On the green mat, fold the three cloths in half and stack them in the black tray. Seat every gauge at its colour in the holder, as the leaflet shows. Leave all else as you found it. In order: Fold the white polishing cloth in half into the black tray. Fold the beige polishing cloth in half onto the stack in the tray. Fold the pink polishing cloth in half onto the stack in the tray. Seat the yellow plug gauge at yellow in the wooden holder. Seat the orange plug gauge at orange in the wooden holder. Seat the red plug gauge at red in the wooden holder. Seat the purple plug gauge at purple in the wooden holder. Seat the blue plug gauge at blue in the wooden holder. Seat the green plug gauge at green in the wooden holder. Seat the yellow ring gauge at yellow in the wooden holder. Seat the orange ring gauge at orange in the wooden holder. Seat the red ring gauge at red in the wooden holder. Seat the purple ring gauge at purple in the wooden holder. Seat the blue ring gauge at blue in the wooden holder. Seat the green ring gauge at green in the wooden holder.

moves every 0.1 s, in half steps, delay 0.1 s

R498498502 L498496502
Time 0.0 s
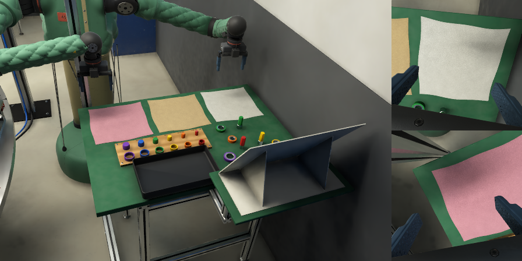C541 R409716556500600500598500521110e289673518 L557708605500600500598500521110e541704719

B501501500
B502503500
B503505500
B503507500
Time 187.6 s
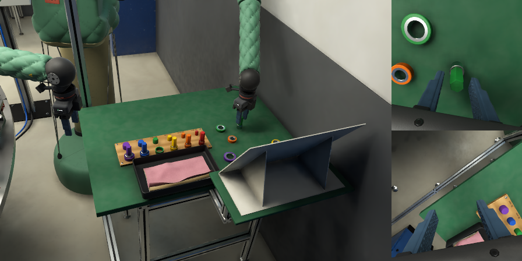C541 R410696468500600500504500600059e287637503 L570742548500600500568500574035e557608648

L498508502
hold
hold
L498496502500500498489
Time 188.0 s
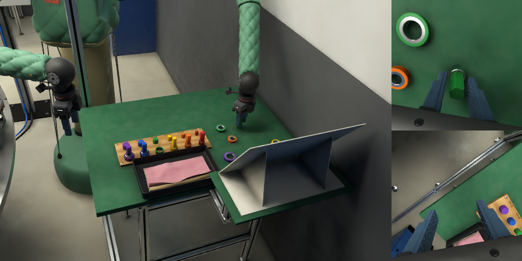C541 R409696468501600500504500600059e286637503 L570744548500600500568500574030e557609648

hold
hold
hold
L498496502500500500490
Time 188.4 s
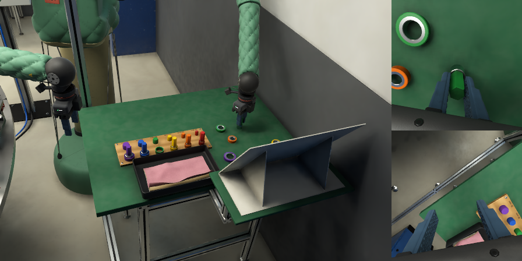C541 R410696468500600500504500600059e287637503 L570744548501600500568500574021e557609648

L498496502500500500490
L498496502500500500490
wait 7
L498490502
L498482502
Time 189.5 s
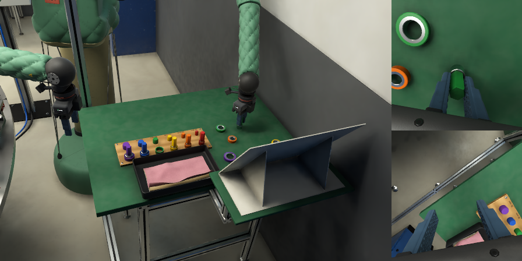C541 R410696468500600500504500600059e287637503 L570744548500600500568500574020e557609648

L498468502
L496456502
L496442502
L496432502
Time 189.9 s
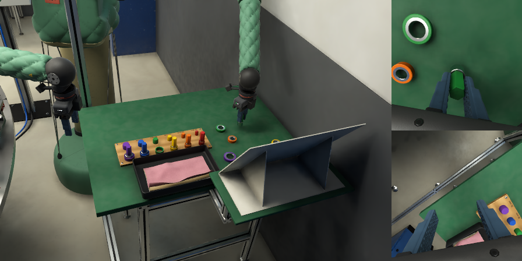C541 R410696468500600500504500600059e286637503 L570737548500600500568500574020e556602648

L496430500
L490436496e496482498
L474446487e498494494
L457458479
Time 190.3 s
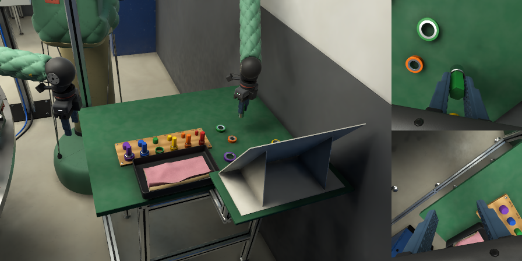C541 R409696468501600500504500600059e287637503 L568724547500600500568500574020e554592649

L437474468
L425484460
L411492452
L409494452
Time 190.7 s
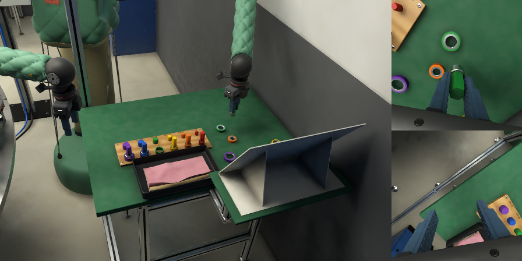C541 R409696468500600500504500600059e287637503 L553721539500600500568500574020e555598647

L415496454
L425496462
L429494466
L437494470e504702510
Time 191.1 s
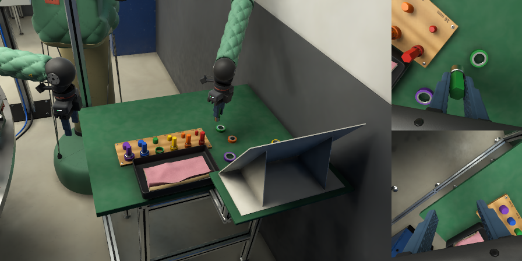C541 R410696468500600500504500600059e287637503 L537721530500600500567500574020e558618646

L437496470e492726500
L431498466e480718483
L419498458
L409494450
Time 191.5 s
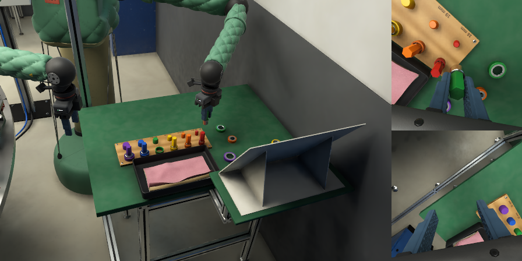C541 R410696468500600500504500600059e287637503 L524721522500600500567500574020e556654644

L405496449
L407496449
L407496451
L411496452e460574415
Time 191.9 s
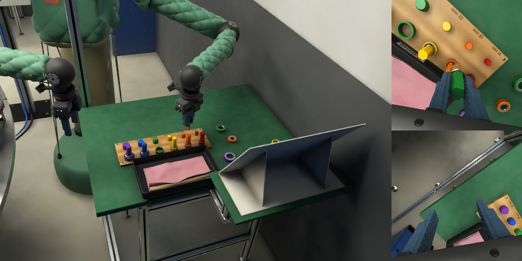C541 R409696468500600500504500600059e287637503 L502721510500600500568500574020e548677629

L411498452e460560413
L419500456
L429506462
L443512472
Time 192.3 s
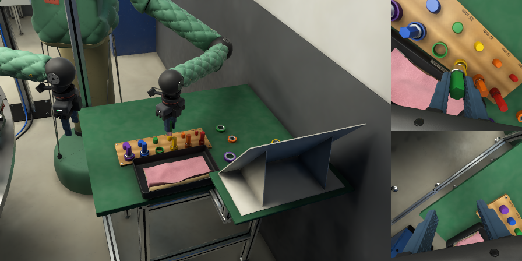C541 R410696468500600500504500600059e287637503 L488722502500600500568500574020e540688615

L457520481
L474524489
L486530494
L494528500
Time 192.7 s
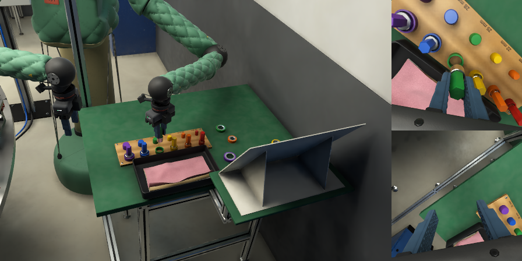C541 R410696468500600500504500600059e287637503 L482728498500600500568500574020e536693610

L498526502
L498520502
L498512502
L498504502
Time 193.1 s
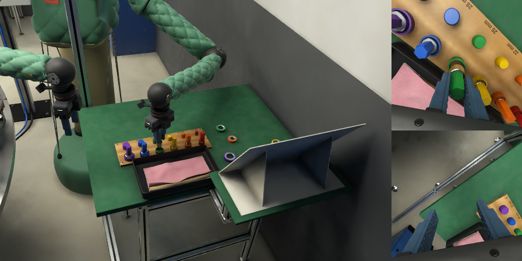C541 R410696468500600500504500600059e287637503 L482733498500600500568500574020e536695611

hold
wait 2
L498496502
L498498500
L498502500
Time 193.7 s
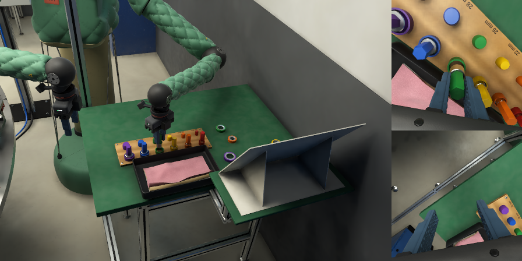C541 R410696468500600500504500600059e287637503 L482734498500600500568500574020e536695611

L498504500
L498506502
L500506502
L500508502
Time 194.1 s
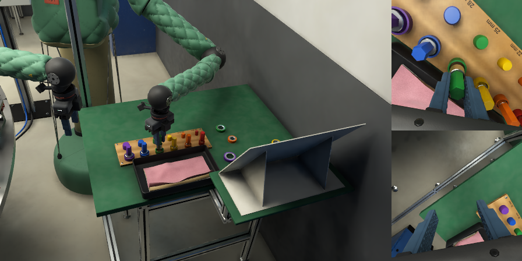C541 R410696468500600500504500600059e287637503 L482736498500600500568500574020e535695612

L498506500
L498506502
L498506502
L498506502
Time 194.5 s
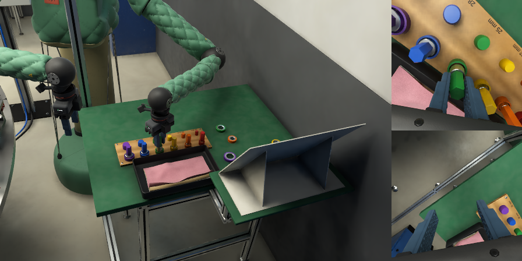C541 R410696468500600500504500600059e287637503 L482738498500600500568500574020e535696612

L498506502
L498506502
L498506502
L498506502
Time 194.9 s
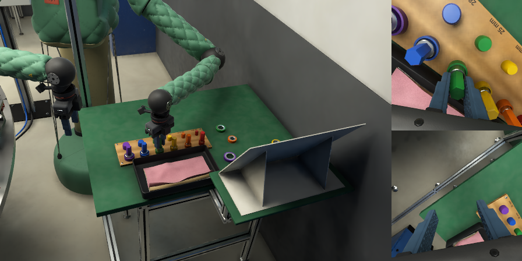C541 R410696468500600500504500600059e287637503 L482740498500600500568500574020e535697612

L500506502
L500506502
L498504502
L498506502
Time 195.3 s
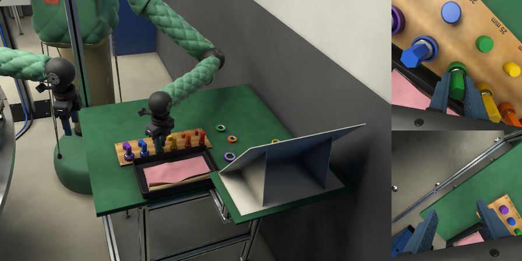C541 R409696468501600500504500600059e287637503 L482741498501600500568500574020e534697613

L498508502
L498496502
hold
hold
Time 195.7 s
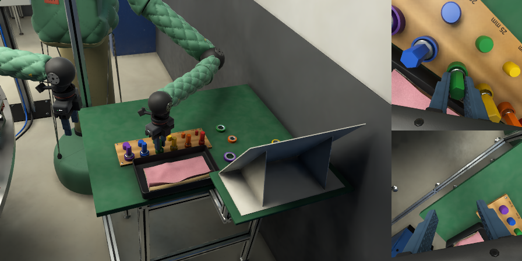C541 R410697468500600500504500600059e287637503 L482741498500600500568500574020e534697613

hold
hold
hold
hold
hold
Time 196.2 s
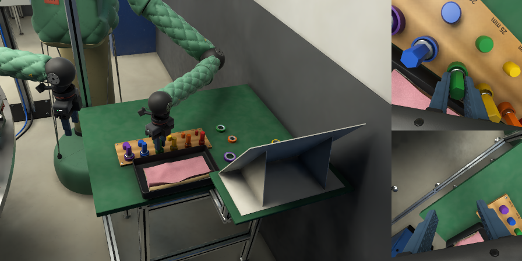C541 R410696468500600500504500600059e287637503 L482741498500600500568500574020e534697613

L498496502500500500514
hold
hold
hold
L498496502500500500504
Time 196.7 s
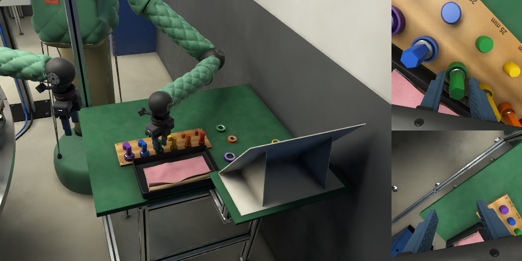C541 R410696468500600500504500600059e287637503 L482741498500600500568500574038e534697613

L498492500
L498486500
L498474502
L498462504
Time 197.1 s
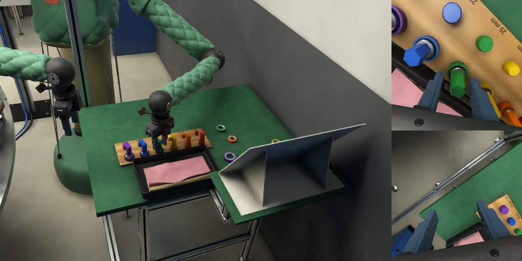C541 R410696468500600500504500600059e287637503 L482738498500600500568500574038e535697612

L498452502
L498454502
L498464502
L498478502
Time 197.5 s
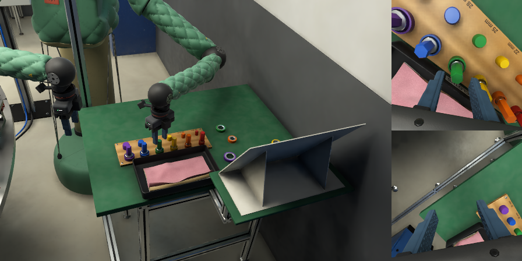C541 R409696468500600500504500600059e287637503 L482731498500600500568500574038e536694611

L498488500
hold
hold
hold
L506496506
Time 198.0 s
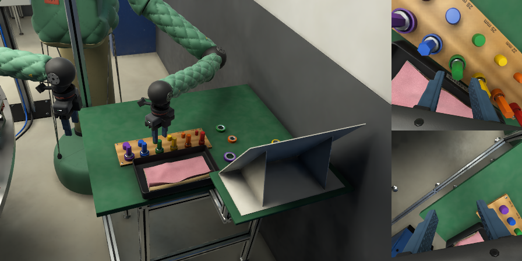C541 R410696468500600500504500600059e287637503 L482730498500600500568500574038e536694611

L518496508500496500500
L536496509500492500500
L552496513500488500504
L573496518498486500500
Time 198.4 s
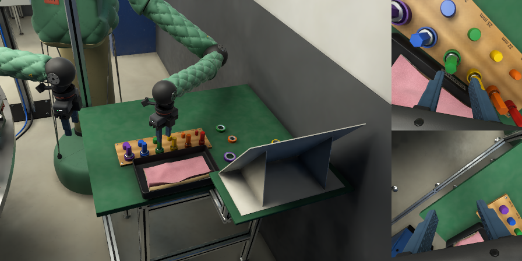C541 R410696468501600500504500600059e287637503 L490730500500600500563500578042e538691615

L585496520500484500504
L597494521500480498500
L597494521500480498500
L597496523500480500500
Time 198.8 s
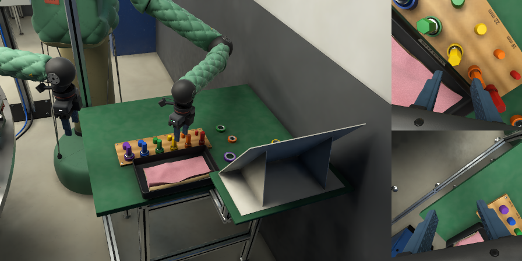C541 R410696468500600500504500600059e287637503 L508730503500600500553500584044e545684624

L597496523500480500504
L601494523500478500500
L599494523500480498500
L599496523500480498500
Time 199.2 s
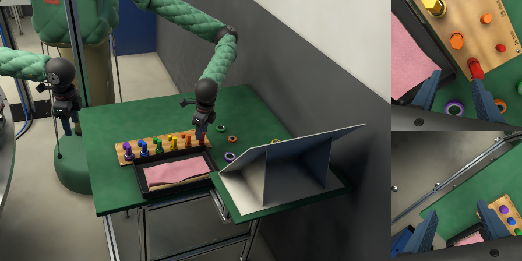C541 R410696468501600500504500600059e287637503 L531729508500600500539500592048e549675632

L601498523500480498505
L599500523500480500500
L601500523500482500500
L601502523498482500500e506482508
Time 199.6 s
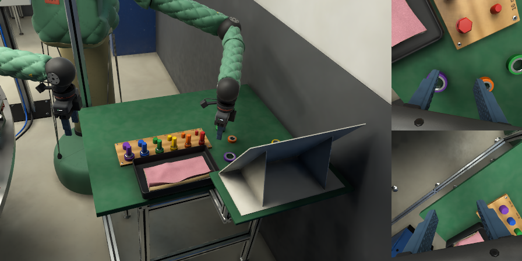C541 R410696468501600500504500600059e287637503 L552730512500600500526500596053e552668638

L599504523498482498505
L599502523500482498500
L597504523500482500503
L601504523500482500500
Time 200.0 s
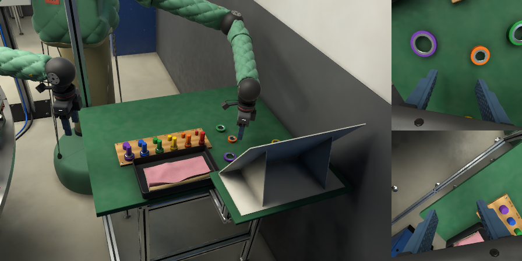C541 R410696468501600500504500600059e287637503 L570732515500600500515500599061e554662641

L597506523500484498500
L595506523500484498500
L589506522500486498503
L581510522500488498500
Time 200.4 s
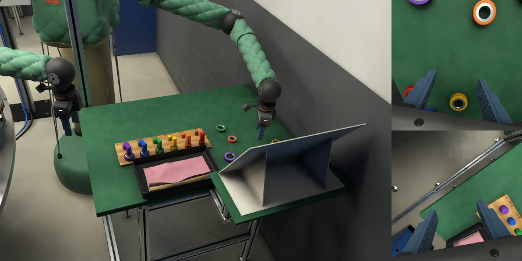C541 R410696468500600500504500600059e286637503 L592734519500600500503500600064e554662641

L571514520500492498500
L556516516500494498500
L548518513
L540516511
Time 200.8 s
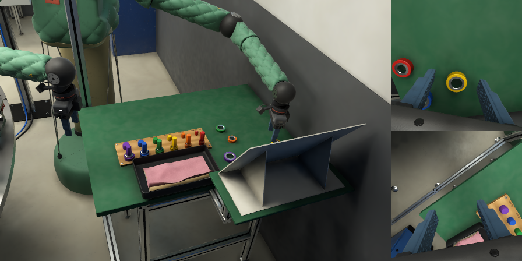C541 R410696468500600500504500600059e286637503 L602738521500600500500500600064e553665638

L530514511
L520506509
L510504508
L504498506
